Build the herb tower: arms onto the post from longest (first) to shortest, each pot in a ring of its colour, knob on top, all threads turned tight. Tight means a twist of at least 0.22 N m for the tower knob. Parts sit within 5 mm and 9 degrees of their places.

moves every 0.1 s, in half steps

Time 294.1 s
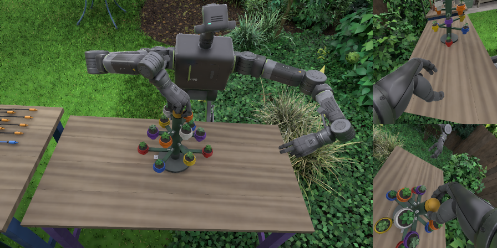C548 R502666417499600500592501461034t515522624i524571625m506571625r490543556l478542551e417643462 L628705409482591537590500543060t515491624i524416625m506416625r490460566l479461559e660664476

R499498503499612498500l501500500
R499498503499614498500m500487496
R499500503497614499500e539430505
R499500503498614501500
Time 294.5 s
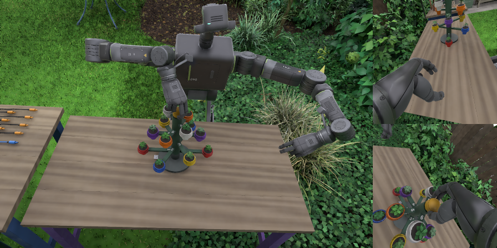C548 R502666417500600501550501413034t515522624i523571625m506570625r490543556l478542551e419633467 L628705409482591537590500543060t515491624i524416625m506416625r490460566l479461559e660664476

R499498503498614501500
R500498500500614500500e587426477
R500498500500614500500
R498498501498616501500
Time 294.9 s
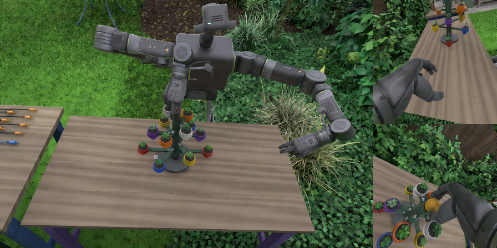C548 R502666417501600501469501405034t515522624i523571625m506570625r490543556l478542551e434619464 L628705409482591537590500543060t515491624i524416625m506416625r490460566l479461559e660664476

R498500501499614503500e608446478
R498500501501614502500e609444493
R498500501501614502500e615444504
R497500499498616501500e606460501
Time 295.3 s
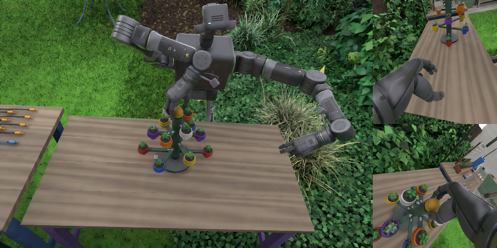C548 R503666418500600500412500452034t515522624i523571625m506570625r490543556l478542551e453609462 L628705409482591537590500543060t515491624i524416625m506416625r490460566l479461559e660664476

R497498499498616501500
R497500499500614500500
R497500499500606500500e559508479
R497498499500572500500
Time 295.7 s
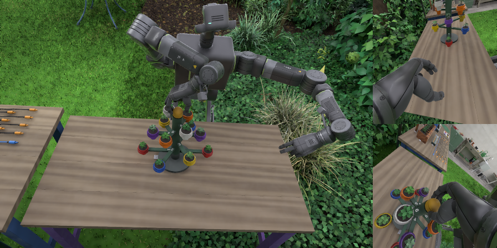C548 R503666417500600500401500515034t514522624i523571625m506570625r490543556l478542551e467607459 L628705409482591537590500543060t515491624i524416625m506416625r490460566l479461559e660664476

hold
Rt506526493
hold
hold
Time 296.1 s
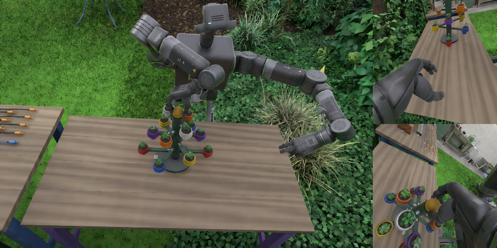C548 R503666417499600500407500537034t514522624i523571625m506570626r490543556l478542551e469607459 L628705409482591537590500543060t515491624i524416625m506416625r490460566l479461559e660663476

R498498501500500500500
hold
hold
hold
R496498502502496499500t503516496i499492498m499492497
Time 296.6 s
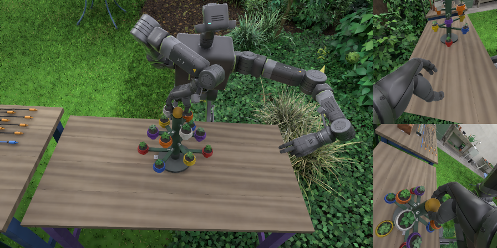C548 R503666417499600499407500537034t515522624i523571625m506570626r490543556l478542551e470607459 L628705409482591537590500543060t515491624i524416625m506416625r490460566l479461559e660664476

R496500500502492499500t501503500i500499500m500499500
R496500502502490499500t500499500i500501500m500501500
R496500502500482500500t500499500i500502500m501502500
R496500502500448500500t500499500i500502500m501502500
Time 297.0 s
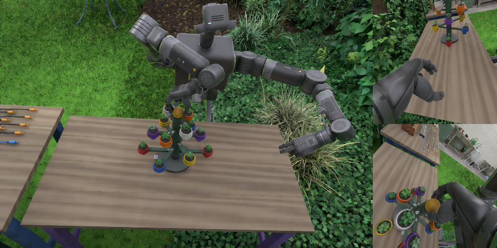C548 R502666417499600500406500533037t515519625i523572625m506571626r490543556l478542551e469607459 L628705409482591537590500543060t515491624i524416625m506416625r490460566l479461559e660663476

R496498502502410499500t500499500i500503500m500503500
R497498504502384499500t500495500i500506500m500507500r500499502l500499502e441490526
R498496505500378500500i500504500m500506500r500499504l501498503
R500498504500376500500m500503500r501497505l501498505
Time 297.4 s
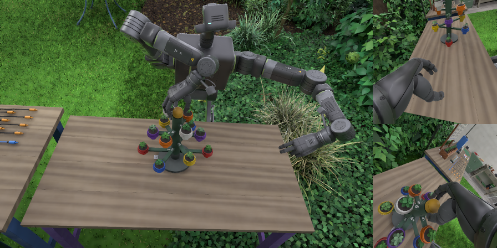C548 R502667417500600500406500466048t515515625i523578625m507578626r490542558l478541553e458606464 L628705409482591537590500543060t515491624i524416625m506416625r490460566l479461559e660663476

R499498503500376500500t500500499r500499506l500499504
R498498501501378502500t500501500e393536524
R498498501500378500500r500501503l500500502
R499498503500376500500r500500502
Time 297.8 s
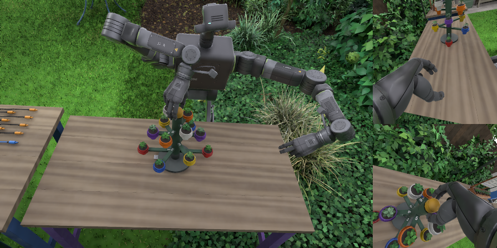C548 R502666417499600500461500408048t515515624i523578625m506579626r490541564l478540557e438612468 L628705409482591537590500543060t515491624i524416625m506416625r490460566l479461559e660664476

R497498504502376499500r500500502l501500502e395578518
R497498504502378499500
R499498503502382499500
R499500503500384500500e449600479
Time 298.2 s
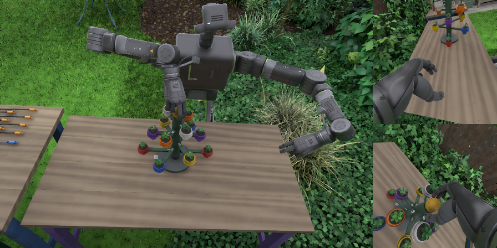C548 R502666418499600500539501408048t515515625i523578625m506579626r490541566l479540559e420627470 L628705409482591537590500543060t515491624i524416625m506416625r490460566l479461559e660664476

R498500501500384500500e470600464
R496500500502384499500
R496498500502384499500
R498498501502380499500
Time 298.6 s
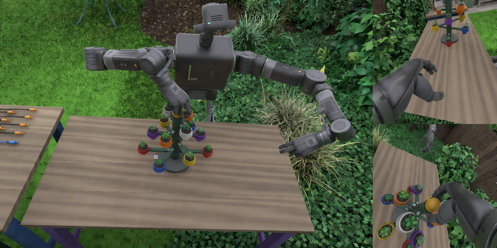C548 R502666417499600500592501461048t515515625i523578625m506579626r490541566l479540559e417643463 L628705409482591537590500543060t515491624i524416625m506416625r490460566l479461559e660663476

R499500503500378500500e548530437
R499500503500376500500
R499498503500376500500e578506433
R499498503500374500500
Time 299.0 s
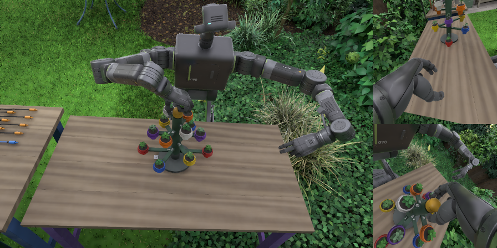C548 R502666417499600500592501539048t515515625i523578625m506579626r490541566l479540559e428648451 L628705409482591537590500543060t515491624i524416625m506416625r490460566l479461559e660664476

R499498503501376502500e600494437
R499500503501392502500e587484455
R500498500501414502500e566444484
R499498503501430502500e553400515
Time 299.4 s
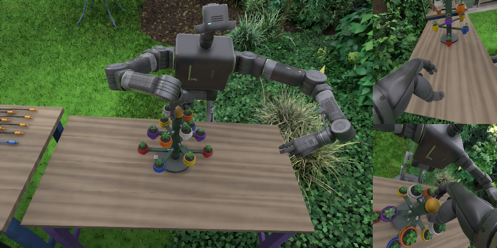C548 R503667417500600501544500590048t515515625i523578625m506579626r490541566l479540559e443644443 L628705409482591537590500543060t515491624i524416625m506416625r490460566l479461559e660663476

R497498504498438501500e557376532
R495498503500456500500e550406528
hold
R496500500500494500500
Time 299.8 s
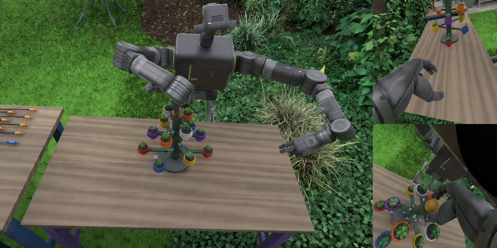C548 R503666418500600501515500599048t515515625i523578625m506579626r490541566l479540559e452627447 L628705410482591537590500543060t515491624i524416625m506416625r490460566l479461559e660664476

R496500500
hold
hold
hold
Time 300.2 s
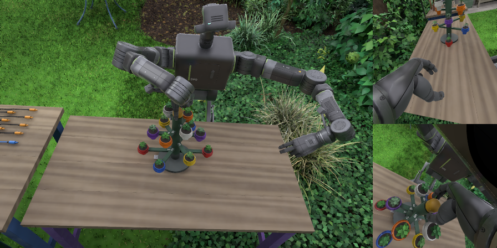C548 R502666417500600500515500599048t515515625i523578625m506579626r490541566l479540559e452627447 L628705409482591537590500543060t515491624i524416625m506416625r490460566l479461559e660664476

hold
R497500504
hold
hold
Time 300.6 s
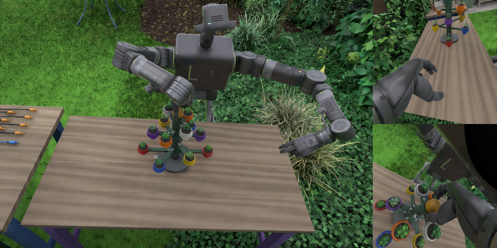C548 R502667418500600500515500599048t515515625i523578625m506579626r490541566l479540559e451627448 L628705409482591537590500543060t515491624i524416625m506416625r490460566l479461559e660664476

hold
R499498503500504500500t500504500i500496500m500495500
R499498503500508500500t500505500i500495500m500494500
R497498504500510500500t500505500i500495500m500494500
R497498504500516500500t500505500i500495500m500494500
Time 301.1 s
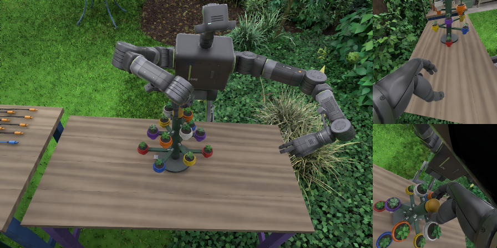C548 R503667418500600500518500598040t515519625i523574625m506574626r490541566l479540559e451627448 L628705409482591537590500543060t515491624i524416625m506416625r490460566l479461559e660664476

R497498504498552501500t500500499i500495500m500494500
R496498502498590501500i500495500m500499499e431512527
R496498502499616498500t501507499i500498500m500497499e403536530
R496500502499624498500t502518497i499495498m500492497r500500498l500500498e395556532
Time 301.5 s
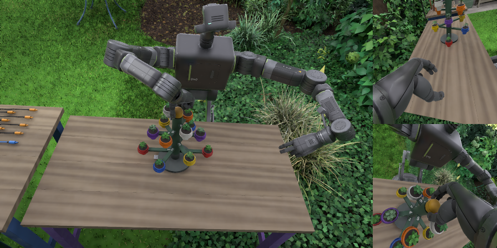C548 R502667418499600500562501578037t514519624i524570626m507571626r490541566l479540559e440629452 L628705409482591537590500543060t515491624i524416625m506416625r490460566l479461559e660664476

R498498501499626498500t503527494i499490497m499487496r500500497
R498498501497626499500t504527493i498488497m499486495r500500497l501500497
R498498501497624499500t504525493m499485495r500500497
R496498502496624497500r500500497l501501498
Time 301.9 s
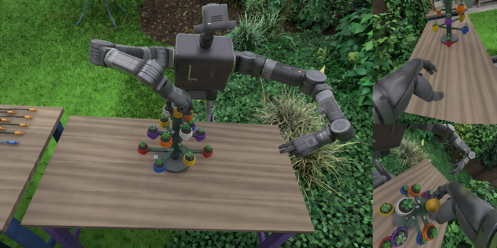C548 R502667418498600500600502507034t515522624i524570625m506571626r490541562l479540556e423632463 L628705409482591537590500543060t515491624i524416625m506416625r490460566l479461559e660664476

R496498502496620497500i498487497r500500497l500500498e465458576
R496498502497616499500t502524493r500500497l500500498
R496498502497612499500e512424566
R496498502497610499500r500501497l500501498
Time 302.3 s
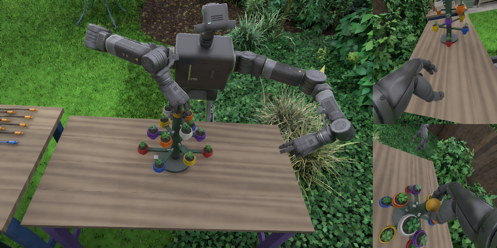C548 R503667418499600501577501436034t515522624i524571625m505571626r490540559l479540554e419623476 L628705409482591537590500543060t515491624i524416625m506416625r490460566l479461559e660663476

R496498502498608501500
R495498503498610501500e561430518
R495500503498612501500r499501499l500501499e562454486
R495500503498616501500e565478451
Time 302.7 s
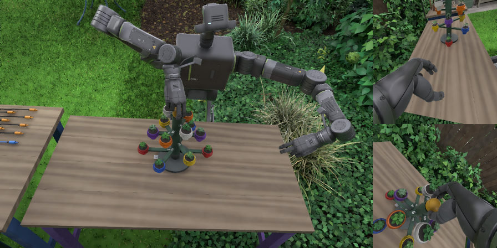C548 R503667418500600500516500401034t515523624i524571626m505572626r490541557l478541552e429610480 L628705409482591537590500543060t515491624i524416625m506416625r490460566l479461559e660664476

R495498503498620501500e574492426
R495498503498624501500t500523494i498486496r500501499e587498419
R495498503499626503500
R496498505501626502500
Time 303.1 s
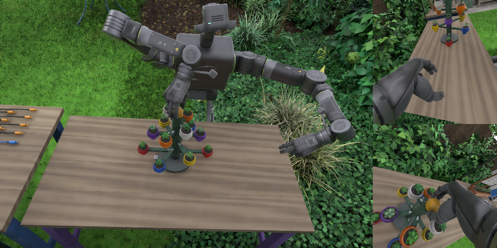C548 R503667417501600500441500420034t516522624i524571625m505571626r490542556l478542551e444608468 L628705409482591537590500543060t515491624i524416625m506416625r490460566l479461559e660664476

R496498505501624502500e616470476
R496498505499624503500
R496498506499624503500
R496498506501624502500t499525493m501486495e577508471
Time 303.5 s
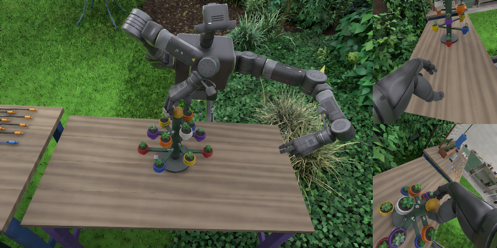C548 R503667417500600500401500488034t516522624i524570625m505570626r490543556l478542551e463605463 L628705409482591537590500543060t515491624i524416625m506416625r490460566l479461559e660663476

R496498506500612500500
R496498506500570500500
hold
R498498505501506502500
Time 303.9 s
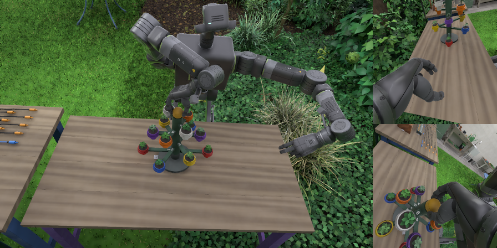C548 R502667417500600500407500538034t515521624i524570625m507570626r490543556l478542551e470606460 L628705409482591537590500543060t515491624i524416625m506416625r490460566l479461559e660663476

R498498505501500502500
R497498504500500500500
hold
hold
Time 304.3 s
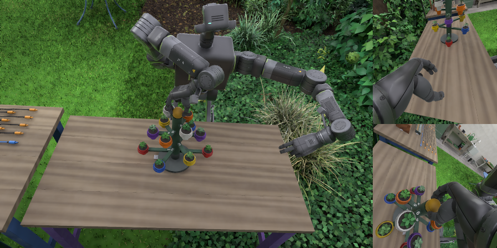C548 R502667417500600499408500539034t515521624i524570625m507570626r490543556l478542551e470606460 L628705409482591537590500543060t515491624i524416625m506416625r490460566l479461559e660663476

hold
hold
R497498504500500500500
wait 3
R497498504500494500500t499516496i499493498m499492497
R498498505503490501500t500503500i500499500m500498500
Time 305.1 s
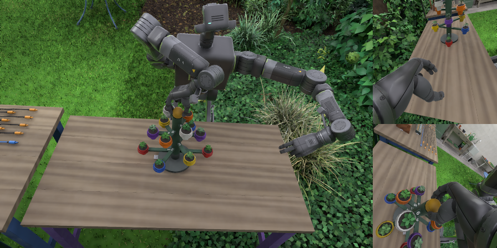C548 R502667417500600499407500538035t515521624i524570625m506571626r490543556l478542551e470606460 L628705409482591537590500543060t515491624i524416625m506416625r490460566l479461559e660663476

R498498505503486501500t500499500i500501500m500501500
R500498504503480501500t500499500i500502500m501502500
R499498503500446500500t499499500i500502500m500502500
R498498501500408500500t499498500i500502500m500503500
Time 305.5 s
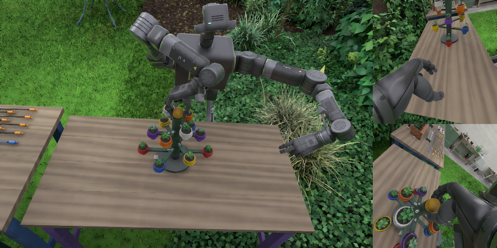C548 R503667418499600500401499515039t515518625i524573625m507573626r490543556l478542551e469606461 L628705409482591537590500543060t515491624i524416625m506416625r490460566l479461559e660663476

R496498502500382500500t499495500i500506500m500508500r500499502l500499502e438490528
R497498504502376499500t500496500m500506499r500499504l501498503
R497498504502378499500t500498500m500503499r500497505l501497504
R499498503500376500500r500499506l500499505e398520525
